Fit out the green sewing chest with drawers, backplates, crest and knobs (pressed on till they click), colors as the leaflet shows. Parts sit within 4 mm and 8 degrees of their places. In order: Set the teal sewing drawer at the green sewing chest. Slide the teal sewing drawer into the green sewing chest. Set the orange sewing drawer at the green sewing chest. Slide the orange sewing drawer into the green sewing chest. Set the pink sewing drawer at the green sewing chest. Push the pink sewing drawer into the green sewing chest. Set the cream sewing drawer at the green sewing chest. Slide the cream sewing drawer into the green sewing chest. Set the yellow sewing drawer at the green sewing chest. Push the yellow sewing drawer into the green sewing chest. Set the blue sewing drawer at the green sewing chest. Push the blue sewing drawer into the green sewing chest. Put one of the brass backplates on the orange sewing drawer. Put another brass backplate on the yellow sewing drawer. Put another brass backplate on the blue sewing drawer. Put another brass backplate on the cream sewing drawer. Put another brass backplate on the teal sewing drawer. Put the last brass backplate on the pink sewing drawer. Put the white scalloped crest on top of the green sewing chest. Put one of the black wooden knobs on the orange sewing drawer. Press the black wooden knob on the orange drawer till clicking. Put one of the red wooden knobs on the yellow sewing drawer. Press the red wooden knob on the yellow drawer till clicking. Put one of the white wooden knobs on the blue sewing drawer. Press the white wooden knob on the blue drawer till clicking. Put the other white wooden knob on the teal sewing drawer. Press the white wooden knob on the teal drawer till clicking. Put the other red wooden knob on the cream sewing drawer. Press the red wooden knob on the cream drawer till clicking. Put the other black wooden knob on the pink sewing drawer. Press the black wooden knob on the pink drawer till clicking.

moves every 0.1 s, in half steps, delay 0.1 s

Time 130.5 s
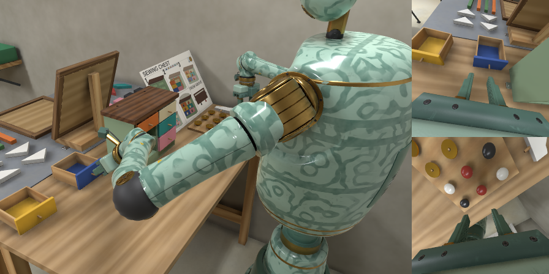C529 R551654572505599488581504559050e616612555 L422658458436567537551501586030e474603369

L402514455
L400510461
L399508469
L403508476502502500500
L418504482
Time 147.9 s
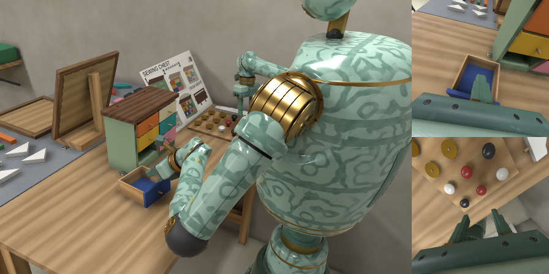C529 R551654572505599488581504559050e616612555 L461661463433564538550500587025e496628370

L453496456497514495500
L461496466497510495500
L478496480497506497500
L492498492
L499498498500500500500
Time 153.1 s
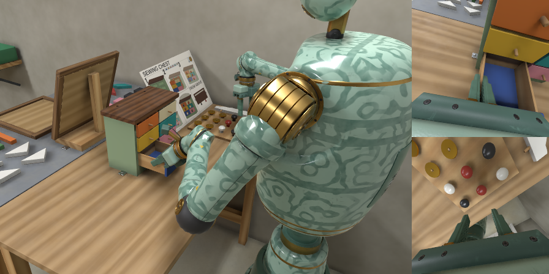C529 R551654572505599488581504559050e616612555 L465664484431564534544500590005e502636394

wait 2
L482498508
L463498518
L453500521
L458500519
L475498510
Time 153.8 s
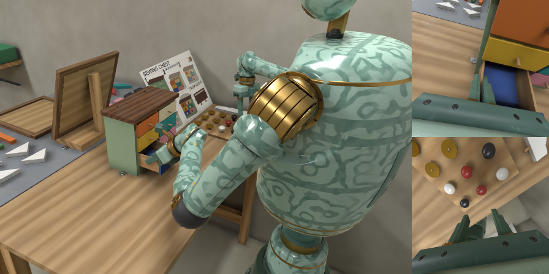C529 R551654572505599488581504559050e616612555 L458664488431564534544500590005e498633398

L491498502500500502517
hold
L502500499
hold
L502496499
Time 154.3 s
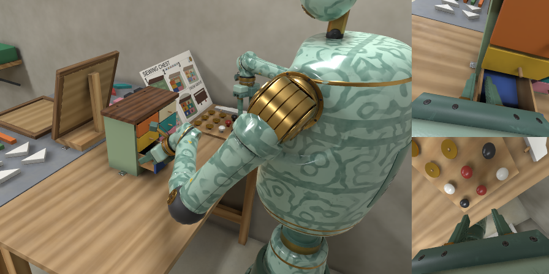C529 R551654572505599488581504559050e616612555 L456664489431564534544500590022e498632398

L514480493
L528462486
L545450484500500498500
L557450485
L578468492
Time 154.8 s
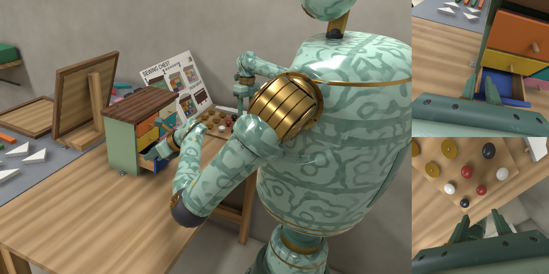C529 R551654572505599488581504559050e616612555 L463656486431564534544500590022e502635397

L590492502
L578524511
L553550519
L527562523
L510560525
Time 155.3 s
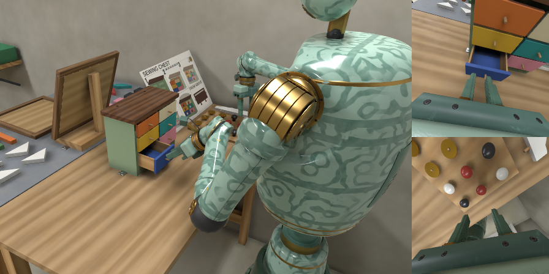C529 R551654572505599488581504559050e616612555 L481660488431564534544500590022e511639400

L488536524
L470508521
L460492519
L458490519
L452492521
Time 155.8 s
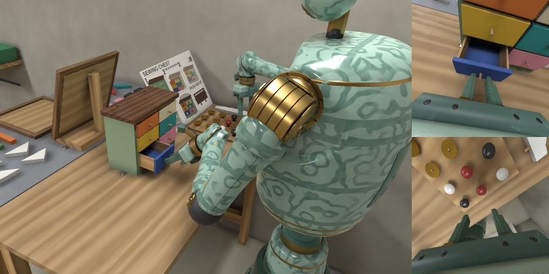C529 R551654572505599488581504559050e616612555 L475666494431564533544500590022e507637405

L446492526
L453494523
L463496516
L472498512
L477498511
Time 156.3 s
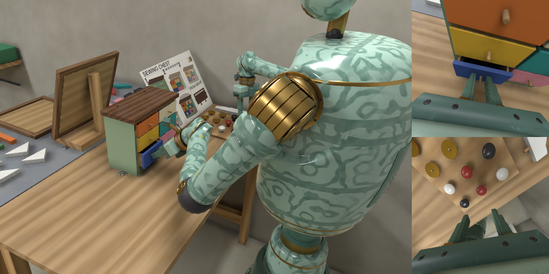C529 R551654572505599488581504559050e616612555 L463664500431564533544500590022e501633410

hold
L496498501
hold
hold
L523498489500500500519
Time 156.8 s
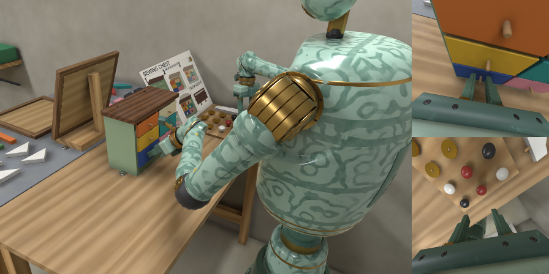C529 R551654572505599488581504559050e616612555 L461664501431564534544500590022e500632410

L542494473
L535490443500500498500
L510486416499502498500
L487484402497502497500
L473482401497502497500
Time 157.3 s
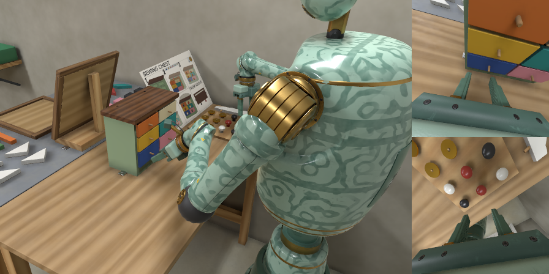C529 R551654572505599487581504559050e616612555 L466662487432565534545499589041e502635395

L467482401499502496500
L463484400499502496500
L460484402497502497500
L461482400497504497500
L462482402
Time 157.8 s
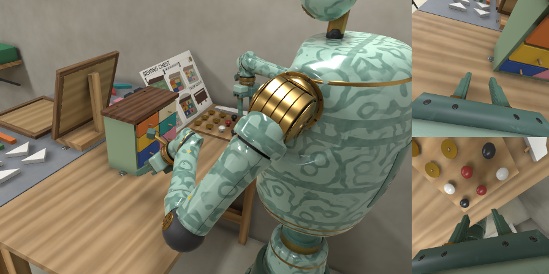C529 R551654572505599487581504559050e616612555 L457658462435568535547499588041e495626368

L464482403499504498500
L468484406497504497500
L471484410497504497500
L476486428499504498500
L484490449499504498500
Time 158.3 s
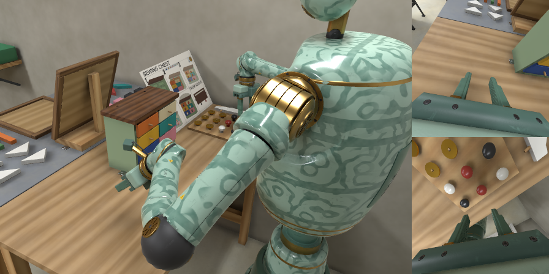C529 R551654572505599488581504559050e616612555 L448653437438570536550500586041e491605345

L492494473
L498498491
hold
hold
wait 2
B504496503
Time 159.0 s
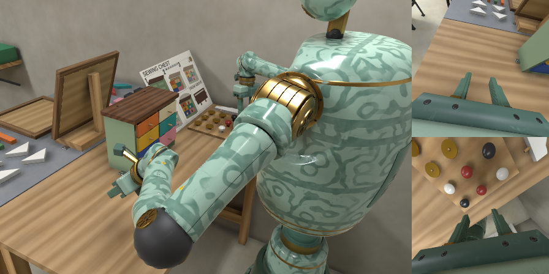C529 R551654572505599488580504559050e616612555 L447652432440571536552500586041e490600342

B510489507
B517482512
B522476515
B525473518
B526473518
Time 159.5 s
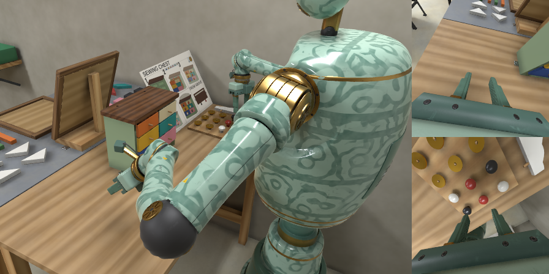C529 R544654582505599488578504562050e608612569 L446652438438571534548500588041e493600351

B523475516
B519480513
B512487509
hold
hold
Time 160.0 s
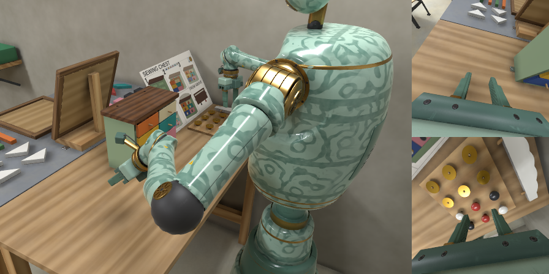C529 R535654594506599488575504566050e601612582 L444652446437571531544500590041e495600359

R499498494
R484508490500498500500
R466520481502494500500
R450530469504490499500
R438534460504488499500
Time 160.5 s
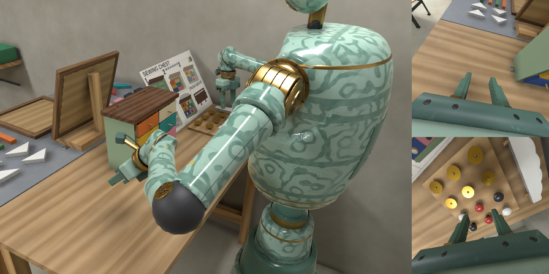C529 R530657591506599489573503568050e595615579 L444652446437571531544500590041e495600359

R434534457504488499500
R436536459504488501500
R448530469504492501500
R463520476504494501500e464516471
R481510487
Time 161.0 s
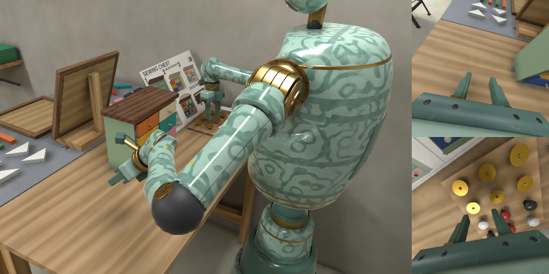C529 R515666581508599493567500575050e580620571 L444652446437571531544500590041e495600359

hold
hold
hold
hold
hold
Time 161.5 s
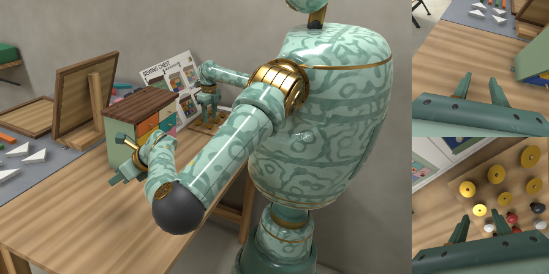C529 R513667580508599493566500575050e580621570 L444652445437571531544500590041e495600359

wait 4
R501500502
hold
hold
hold
R501516496
R504534493
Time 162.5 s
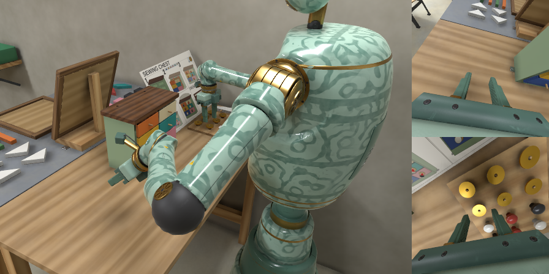C529 R513667580508599494566500575050e580621569 L444652445437571531544500590041e495600359

R503538495
R500532498500500502500
R500518498
hold
hold
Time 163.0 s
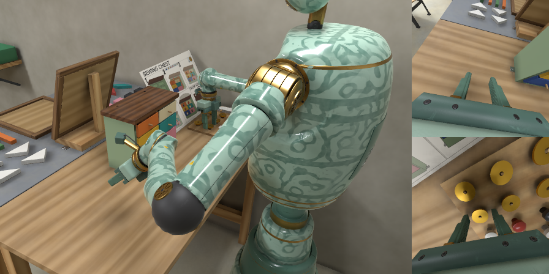C529 R514675579507599493566501575050e580623567 L444652445437571531544500590041e495600359

hold
R500500500500500500460
R500500500500500500460
R500500500500500500462
hold
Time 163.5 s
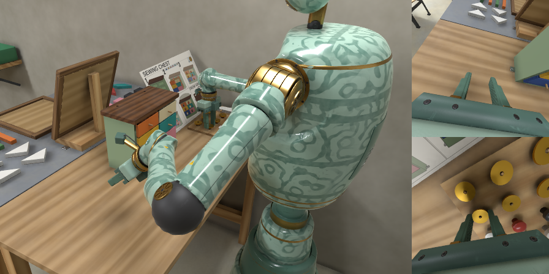C529 R514675579507599493566501575034e580623567 L444652445437571531544500590041e495600359

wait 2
R500488500
R500478500502500500500
R497474495506500510500
R492474490510498519500
R486472480514496526500
R481472470518494529500e534522486
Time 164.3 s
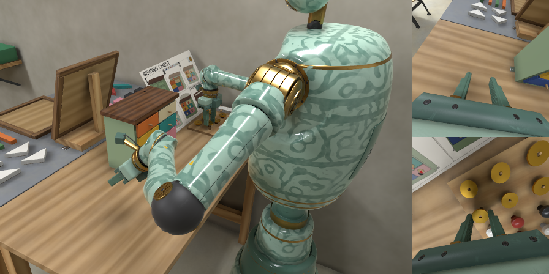C529 R512669578498600499565502576034e586624568 L444652445437571531544500590041e495600359

R475472459519494531500
R470472447521494532500
R466470438521494532500
R464470429521494532500
R463468425521494532500e503526464
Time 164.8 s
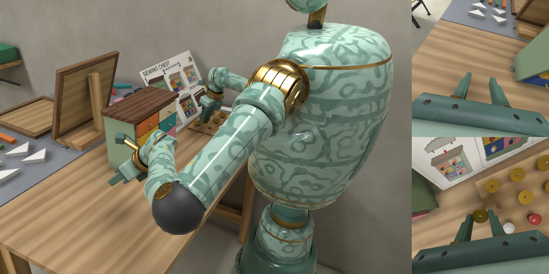C529 R505661565469594516559505580034e591630562 L444652445437571531544500590041e495600359

R462466421520494534500e498526458
R459466414520494534500
R456466411520494534500
R455466408521494532500
R455466408521494532500
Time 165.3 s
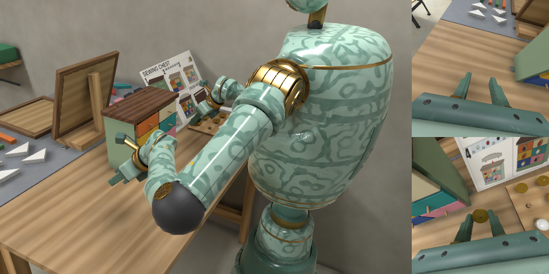C529 R494653543443576531554506584034e587636551 L444652445437571531544500590041e495600359

R455466407521494532500
R455466407520494534500
R453466408520494534500
R452466410520494534500
R454466412521494532500
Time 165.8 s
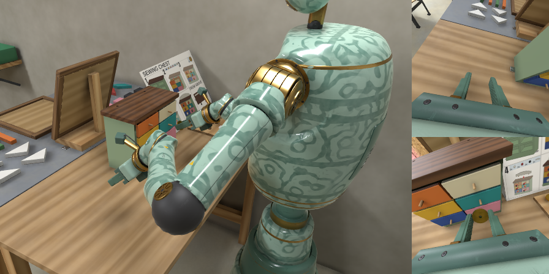C529 R481644518423549540548504588034e576638538 L444652445437571531544500590041e495600359

R455468417521496532500
R456472429521496532500
R459474442521496532500
R466482463516496527500
R476488482512498519500
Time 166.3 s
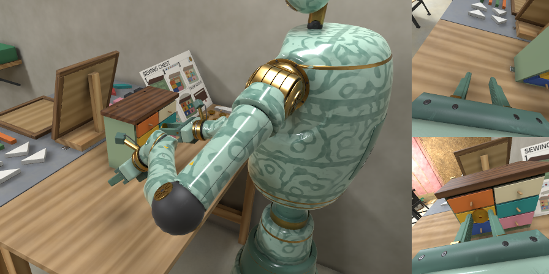C529 R469636499412517543544501590034e565635529 L444652445437571531544500590041e495600359

hold
R498498501
hold
hold
hold
hold
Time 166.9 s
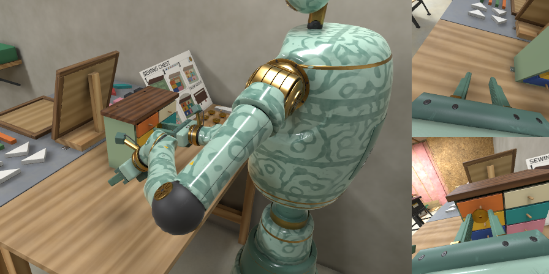C529 R467636498411511543544500590034e564634528 L444652445437571531544500590041e495600359

hold
R492498506
R485498513
R480498514
R481498512
R486498507
R493500504
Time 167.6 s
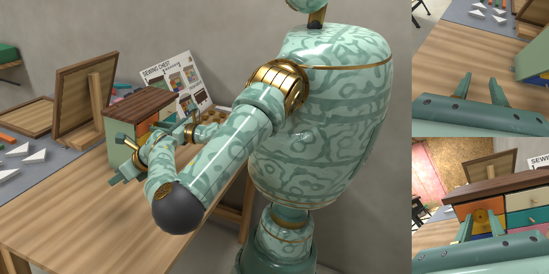C529 R463635500411511544544500590034e561633529 L444652445437571531544500590041e495600359

R495500503
R495498503
R493498504
R493500504
R495500503
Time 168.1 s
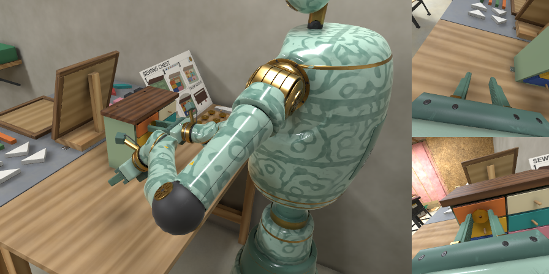C529 R461635501411511543544500590034e560632530 L444652445437571531544500590041e495600359

hold
hold
hold
R497500503
R493500504
R492500506
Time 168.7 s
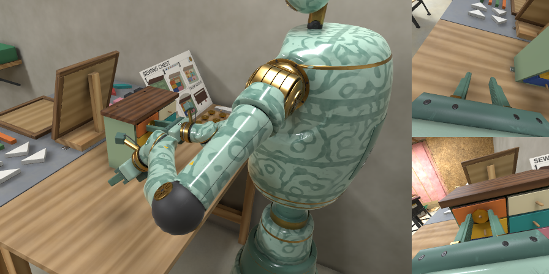C529 R460635502411510543544500590034e560632530 L444652445437571531544500590041e495600359

R493500504
hold
R498500501500500500516
hold
hold
